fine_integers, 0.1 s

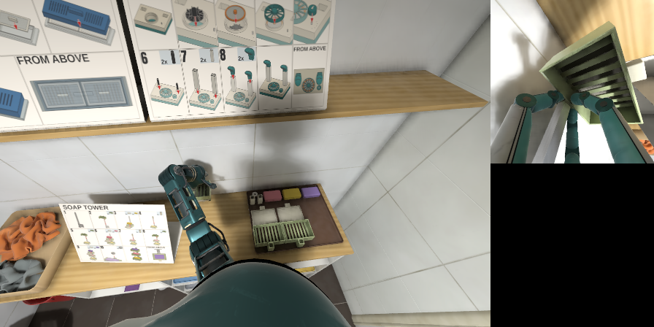R 536 325 1017, 32 27 -91, -71 71 -4, 17, tips 0 -21 152, 6 3 151, -19 11 152. Base. Head 10 49. Camera 107 13 1692, 65 11 -75, 17 -99 0
53630,32453,101683,-10521,25181,1762,1670,0,-2112,15167,551,318,15142,-1946,1123,15222,0,0,0,1707,8503

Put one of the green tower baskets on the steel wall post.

53484,32448,98060,-10509,25153,1914,176,0,-1670,15033,355,163,15019,-1422,610,14974,-16,0,1,1711,8503
